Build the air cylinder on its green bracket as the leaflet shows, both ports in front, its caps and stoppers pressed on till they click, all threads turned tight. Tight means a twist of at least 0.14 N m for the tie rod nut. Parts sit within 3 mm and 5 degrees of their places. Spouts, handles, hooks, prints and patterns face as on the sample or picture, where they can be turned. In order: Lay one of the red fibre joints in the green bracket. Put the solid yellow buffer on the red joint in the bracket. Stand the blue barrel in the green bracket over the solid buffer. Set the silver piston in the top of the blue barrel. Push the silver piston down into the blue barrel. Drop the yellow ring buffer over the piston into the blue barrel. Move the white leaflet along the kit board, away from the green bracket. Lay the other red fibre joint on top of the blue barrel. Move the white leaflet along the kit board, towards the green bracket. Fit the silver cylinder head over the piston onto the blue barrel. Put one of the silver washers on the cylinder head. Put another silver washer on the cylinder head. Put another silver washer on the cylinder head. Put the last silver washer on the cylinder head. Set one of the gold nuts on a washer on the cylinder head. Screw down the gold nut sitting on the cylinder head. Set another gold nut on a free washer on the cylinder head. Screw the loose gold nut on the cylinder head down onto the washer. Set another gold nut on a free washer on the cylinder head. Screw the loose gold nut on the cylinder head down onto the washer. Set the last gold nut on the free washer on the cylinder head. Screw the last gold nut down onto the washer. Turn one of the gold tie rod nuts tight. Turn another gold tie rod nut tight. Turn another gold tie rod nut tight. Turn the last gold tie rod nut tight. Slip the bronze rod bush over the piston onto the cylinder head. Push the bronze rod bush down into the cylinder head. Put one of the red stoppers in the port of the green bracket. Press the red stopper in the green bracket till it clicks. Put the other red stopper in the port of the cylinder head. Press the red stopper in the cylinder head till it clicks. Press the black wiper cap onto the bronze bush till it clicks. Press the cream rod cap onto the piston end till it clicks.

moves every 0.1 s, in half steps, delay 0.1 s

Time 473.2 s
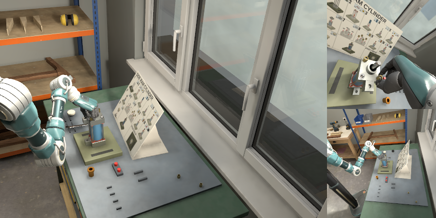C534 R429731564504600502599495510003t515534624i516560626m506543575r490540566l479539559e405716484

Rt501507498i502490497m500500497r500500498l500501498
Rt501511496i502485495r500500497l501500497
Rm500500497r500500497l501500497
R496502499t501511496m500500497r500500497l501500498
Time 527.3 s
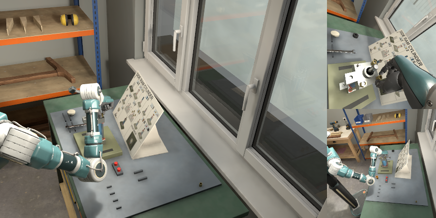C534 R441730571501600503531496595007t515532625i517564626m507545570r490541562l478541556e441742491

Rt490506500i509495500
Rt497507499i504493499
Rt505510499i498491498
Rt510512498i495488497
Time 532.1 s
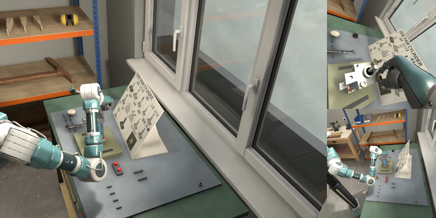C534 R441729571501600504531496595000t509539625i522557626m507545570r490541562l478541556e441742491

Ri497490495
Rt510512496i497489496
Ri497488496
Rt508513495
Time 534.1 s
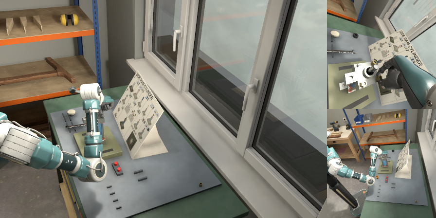C534 R441730571501600504531496595000t509539625i522557626m507545570r490541562l478541556e441742491

Rt510511496
Ri497489496
hold
hold
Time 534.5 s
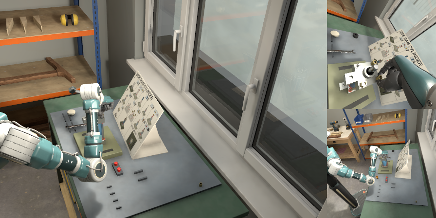C534 R441730571501600503531496595001t513536625i517559626m507545570r490541562l478541556e441742491

Rt503498500i499503500
Rt502496500i499505500
Ri500505500
Rt495498500i504502500
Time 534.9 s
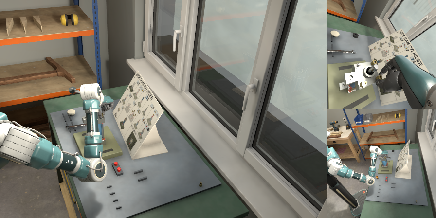C534 R441730571501600503531496595005t516534625i515562626m507545570r490541562l478541556e441742491

Rt490502500i509499500
Rt489505500i511495500
Rt493506499i508494499
Rt500508499i501492499
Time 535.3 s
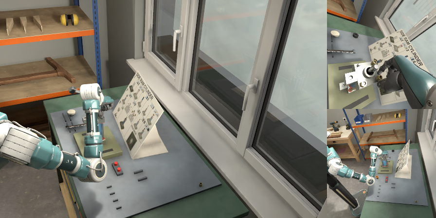C534 R441730571501600503531496595003t506535625i526561626m507545570r490541562l478541556e441742491

Rt507511498i496490497
Rt509512498i494488497
Rt511507499i496492498
hold
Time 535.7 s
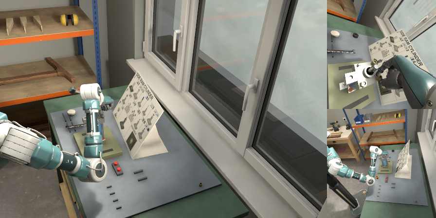C534 R441730571501600503531496595000t506541624i524556626m507545570r490541562l478541556e441742491

Rt511508498i497492497
Rt510509497i496491496
Rt510510496i496490495
Ri496490495
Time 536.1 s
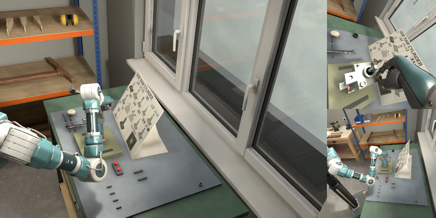C534 R441730571501600504531496595000t510538625i521558626m507545570r490541562l478541556e441742491

Rt509512495
Ri498488496
Rt507514495i500488496
Rt503500500i499501500
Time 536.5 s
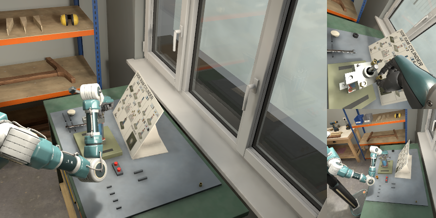C534 R441730571501600503531496595001t514536625i516559626m507545570r490541562l478541556e441742491

Rt502496500i500504500
Ri499505500
Rt497497500i502503500
Rt492500500i507500500
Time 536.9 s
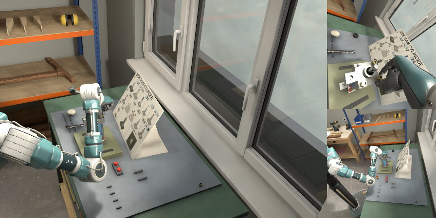C534 R441730571501600503531496595006t516533625i515563626m507545570r490541562l478541556e441742491

Rt489504500i511496500
Rt490506500i510495500
Rt497507499i504494499
Rt504510499i497491498
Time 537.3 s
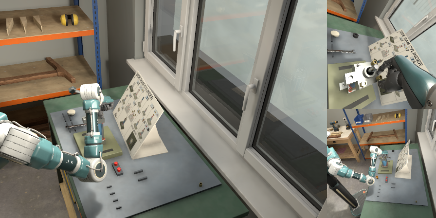C534 R441730571501600503531496595001t504536625i527560626m507545570r490541562l478541556e441742491

Rt509512498i494488497
Rt510508499i495491498
Rt510507498i497492497
Ri497492497
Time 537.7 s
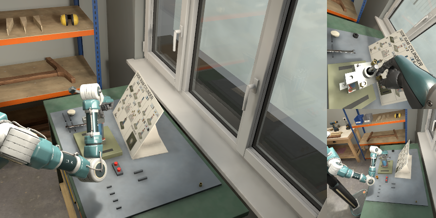C534 R441730571501600504531496595000t507540625i523556626m507545570r490541562l478541556e441742491

Rt510509497i497491496
hold
Rt510511496i497490496
Ri497489496
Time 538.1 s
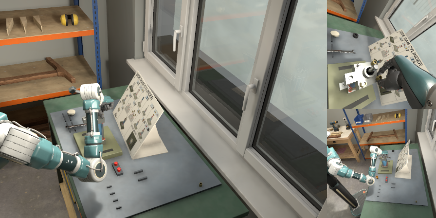C534 R441730571501600504531496595000t510538625i521558626m507545570r490541562l478541556e441742491

Rt509513495
hold
Rt504500500i498501500
Rt503498500i498503500
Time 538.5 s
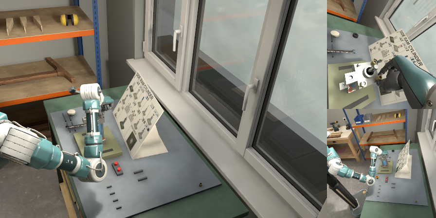C534 R441730571501600503531496595001t514536625i517559626m507545570r490541562l478541556e441742491

Rt502496499i498505499
Rt499497499i501503499
Rt494499500i505502500
Rt490502500i510498500
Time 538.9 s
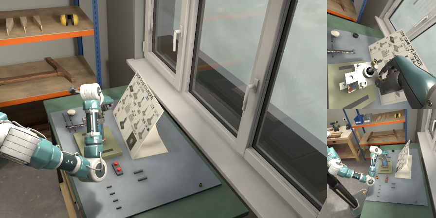C534 R441730571501600503531496595007t515533624i516563625m507545570r490541562l478541556e441742491

Rt489505500i510495500
Rt494506500i506494500
Rt501509500i500492499
Rt508512498i496489497
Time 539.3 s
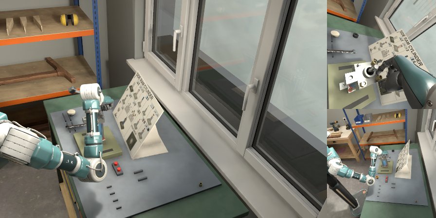C534 R441730571501600503531496595000t504537624i527558626m507545570r490541562l478541556e441742491

Rt510512497i495488496
Rt511507499i496492498
Ri496492497
Rt510508498
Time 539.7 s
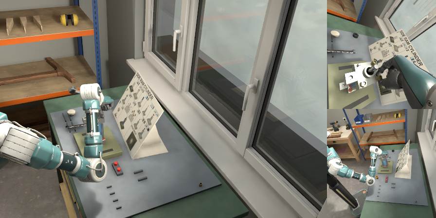C534 R441730571501600504531496595000t508540625i524556626m507545570r490541562l478541556e441742491

Ri496491496
Rt509510496
Rt510511495i497489495
R497500499i497489495
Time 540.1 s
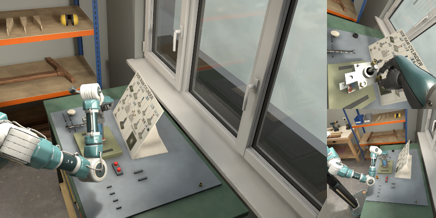C534 R441730571501600503531496595000t510538625i520558626m507545570r490541562l478541556e441742491

Rt509513495
Ri499488496
Rt503499500i499502500
Rt502496500i500505500
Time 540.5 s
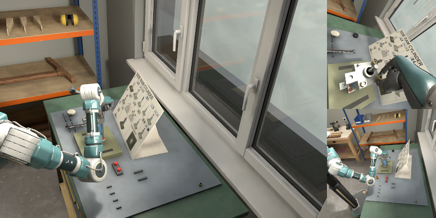C534 R441730571501600503531496595001t516536625i516559625m507545570r490541562l478541556e441742491

Rt500496500
Rt496498500i504503500
Rt491501500i508499500
Rt488504500i510496500
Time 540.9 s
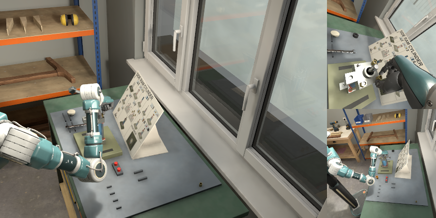C534 R441730571501600503531496595007t514532625i518564625m507545570r490541562l478541556e441742491

Rt491506500i507494500
Rt498508499i502493499
Rt506511499i497490498
Rt510512498i495488497
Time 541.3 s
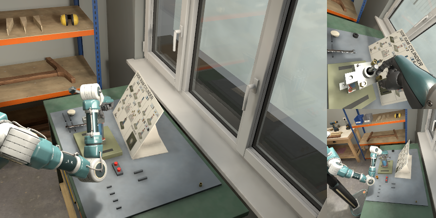C534 R441730571501600503531496595000t505539624i526557625m507545570r490541562l478541556e441742491

Rt511507499i496492498
hold
Rt510507498i497492497
Rt510509497i497491496
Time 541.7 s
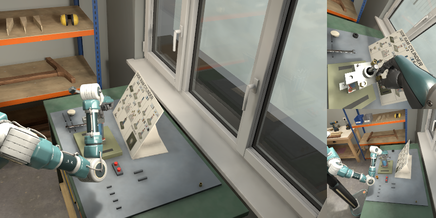C534 R441730571501600504531496595000t508539625i523556626m507545570r490541562l478541556e441742491

Rt510510496i496491495
Rt510511496
Ri497489496
Rt509513495i498488496
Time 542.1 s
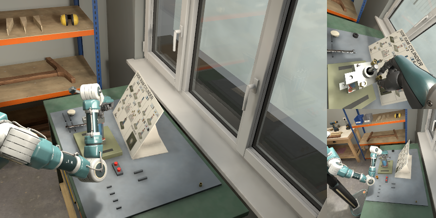C534 R441730571501600503531496595000t511537625i519558625m507545570r490541562l478541556e441742491

hold
Rt504500500i498501500
Rt503497500i499504500
Rt502496500i499505500
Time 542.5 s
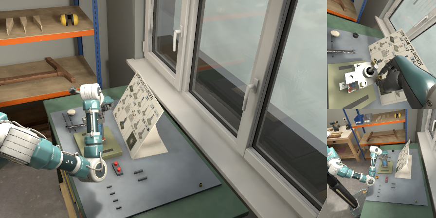C534 R441730571501600503531496595002t515535625i516560626m507545570r490541562l478541556e441742491

Rt498497499i501503499
Rt492499500i506501500
Rt489503500i510497500
Rt489506500i510495500
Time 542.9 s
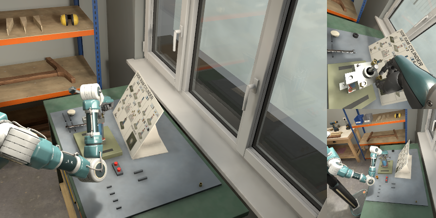C534 R441730571501600503531496595007t511532625i519564625m507545570r490541562l478541556e441742491

Rt495507500i505494500
Rt503509499i499491499
Rt509512498i495488497
Rt510511497i495488496
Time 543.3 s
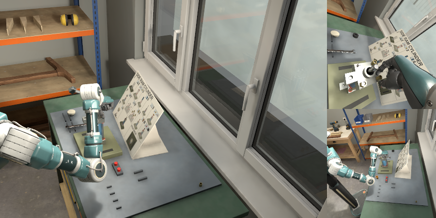C534 R441730571501600503531496595000t506540624i526556625m507545570r490541562l478541556e441742491

Rt510507499i496492497
Rt510507498
Rt511508498i497492497
Rt510509497i496491496
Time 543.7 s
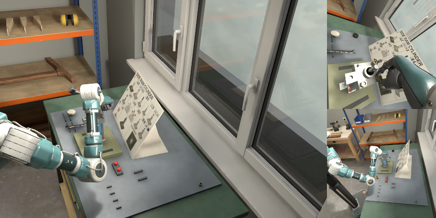C534 R441730571501600504531496595000t508539625i523557626m507545570r490541562l478541556e441742491

Rt510510496
Rt510511496
Ri498488495
Rt509513495
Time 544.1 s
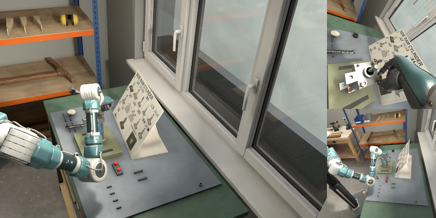C534 R441730571501600503531496595000t512537625i519559626m507545570r490541562l478541556e441742491

hold
Rt503498500i499503500
Rt501496500i499505500
Rt499496500i500505500
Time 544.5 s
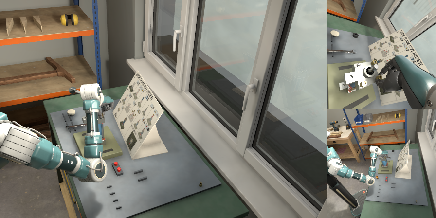C534 R441730571501600503531496595003t516535625i516561625m507545570r490541562l478541556e441742491

Rt495498500i505502500
R497500499t490502500i509499500
Rt489505500i511495500
Rt493507500i507494500
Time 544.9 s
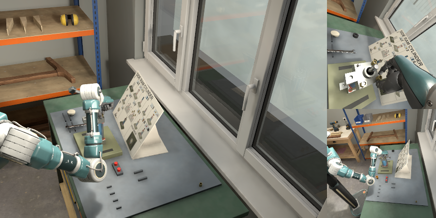C534 R441730571501600503531496595006t509533625i522563626m507545570r490541562l478541556e441742491

Rt500508499i501492499
Rt507511498i496489497
Rt509512497i494488496
Rt510507499i495492498
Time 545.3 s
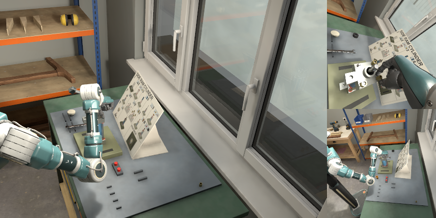C534 R441730571501600503531496595000t506541624i525555625m507545570r490541562l478541556e441742491

hold
Rt510508498i497492497
Rt510509497i497491496
Rt510510496
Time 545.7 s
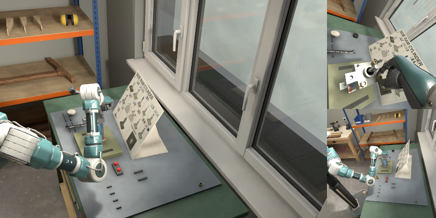C534 R441730571501600504531496595000t508539625i522557626m507545570r490541562l478541556e441742491

Rt510511496i497490496
Rt509512495i497489495
Rt509513495
hold
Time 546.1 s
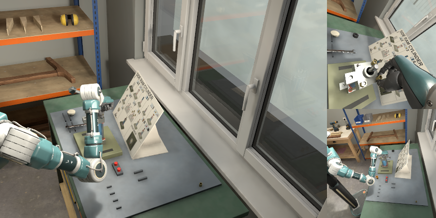C534 R441730571501600503531496595001t513536625i517559626m507545570r490541562l478541556e441742491

Rt503500500i499501500
Rt501497500i499504500
Rt500496500i499505500
Rt497497500i503503500
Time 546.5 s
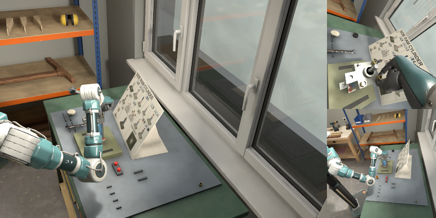C534 R441730571501600503531496595004t516534625i515562625m507545570r490541562l478541556e441742491

Rt492500500i507500500
Rt489504500i511496500
Rt490506500i509495500
Rt497507499i504494499
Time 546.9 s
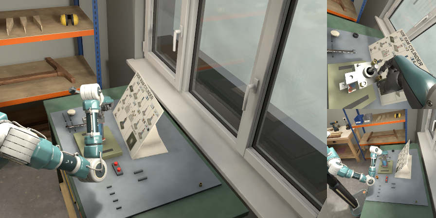C534 R441730571501600503531496595004t507534625i525561626m507545570r490541562l478541556e441742491

Rt505510499i498491498
Rt510512498i495488497
Rt511508499i495491498
hold
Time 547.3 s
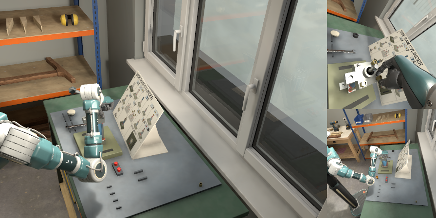C534 R441730571501600503531496595000t507541625i525555625m507545570r490541562l478541556e441742491

Rt510507498
Rt510509497i497491496
Ri496491495
Rt510511496i496490495
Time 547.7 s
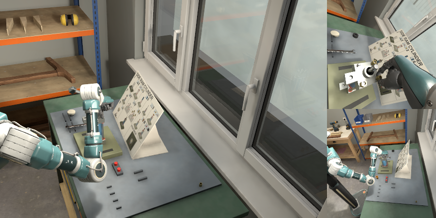C534 R441730571501600504531496595000t509538625i522557626m507545570r490541562l478541556e441742491

Ri497489496
Rt509513495i498488496
hold
Rt503500500i498500500
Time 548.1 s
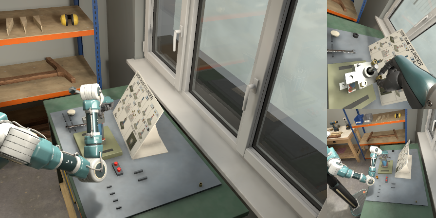C534 R441730571501600503531496595001t514537625i517559626m507545570r490541562l478541556e441742491

Rt502498500i499503500
Rt502496500i500505500
Rt499497499i501503499
Rt494499499i505501499
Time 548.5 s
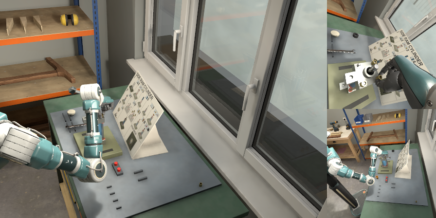C534 R441730571501600503531496595006t516533625i516563626m507545570r490541562l478541556e441742491

Rt489502500i509498500
Rt489505500i510496500
Rt494507500i506494500
Rt502509499i500492499
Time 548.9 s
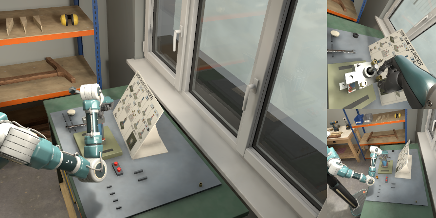C534 R441730571501600503531496595002t505535625i526560625m507545570r490541562l478541556e441742491

Rt508511498i496489497
Rt510511498i495488497
Rt510507499i496492498
hold
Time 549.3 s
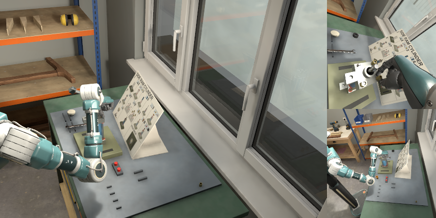C534 R441730571501600504531496595000t507541624i524556626m507545570r490541562l478541556e441742491

R497500499t510508498
Rt510509497i496491496
Rt510510496i496490495
Rt510511496
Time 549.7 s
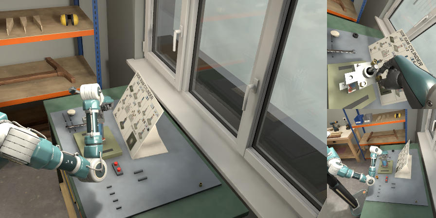C534 R441730571501600504531496595000t509538625i521558626m507545570r490541562l478541556e441742491

Ri498489495
Rt509513495
Ri499488496
Rt504499499i498502500
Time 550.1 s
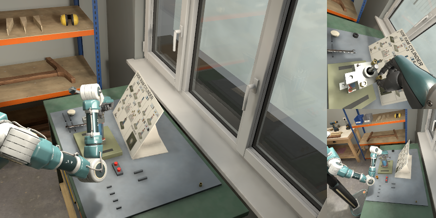C534 R441730571501600503531496595001t513537625i517559625m507545570r490541562l478541556e441742491

Rt503496500i499505500
Rt501496500
Rt496498500i504503500
Rt491501500i508499500
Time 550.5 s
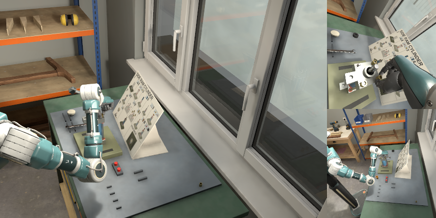C534 R441730571501600503531496595007t516533624i516563625m507545570r490541562l478541556e441742491

Rt488504500i510496500
Rt491506500i508494500
Rt498508499i503493499
Rt506510499i497490498
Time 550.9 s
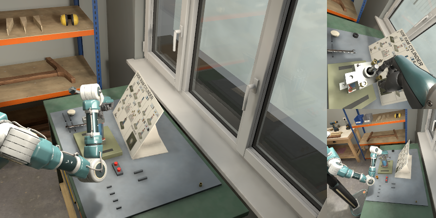C534 R441730571501600503531496595000t504537625i527559625m507545570r490541562l478541556e441742491

Rt510512498i495488497
Rt510507499i495492498
Rt510507499
Rt510507498
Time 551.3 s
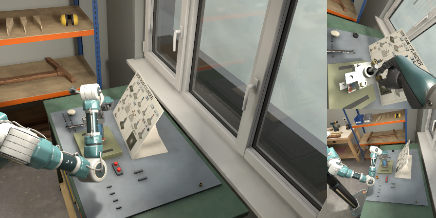C534 R441730571501600504531496595000t507540625i524556626m507545570r490541562l478541556e441742491

Rt510509497i497491496
Rt510510496
Rt510511496i497490495
Ri497489496
